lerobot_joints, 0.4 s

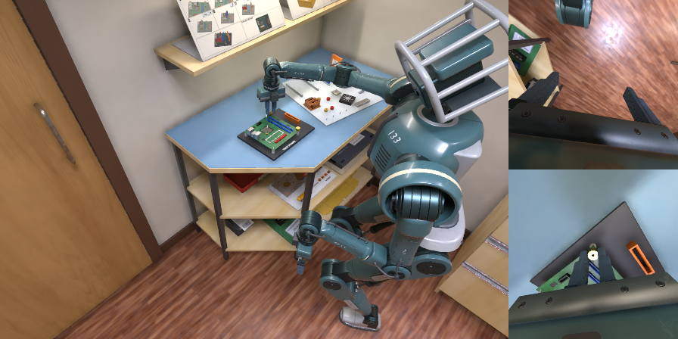R joints 73 40 -61 70 -109 101 77, 568 -305 857, 0 0 -100, -79 -61 0, 17. L joints -11 -2 1 126 -2 -115 -2, 290 229 670, 0 0 -100, 0 100 0, 110. Torso joints 304. Base. Camera 274 792 1697, 22 -65 -73, -95 -31 -2
{"right_j1.pos": 72.7, "right_j2.pos": 39.5, "right_j3.pos": -61.5, "right_j4.pos": 69.7, "right_j5.pos": -108.7, "right_j6.pos": 101.1, "right_j7.pos": 77.5, "right_grip.pos": 15, "left_j1.pos": -11.3, "left_j2.pos": -1.7, "left_j3.pos": 0.9, "left_j4.pos": 125.9, "left_j5.pos": -1.6, "left_j6.pos": -114.5, "left_j7.pos": -1.9, "left_grip.pos": 100, "t1.pos": 303.9, "forward.pos": 0.0, "left.pos": 0.0, "turn_left.pos": 0.0}

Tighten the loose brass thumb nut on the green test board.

{"right_j1.pos": 71.8, "right_j2.pos": 39.1, "right_j3.pos": -59.8, "right_j4.pos": 69.7, "right_j5.pos": -109.9, "right_j6.pos": 101.8, "right_j7.pos": 100.0, "right_grip.pos": 8, "left_j1.pos": -11.3, "left_j2.pos": -1.7, "left_j3.pos": 0.9, "left_j4.pos": 125.9, "left_j5.pos": -1.6, "left_j6.pos": -114.6, "left_j7.pos": -1.9, "left_grip.pos": 100, "t1.pos": 303.9, "forward.pos": 0.0, "left.pos": 0.0, "turn_left.pos": 0.0}
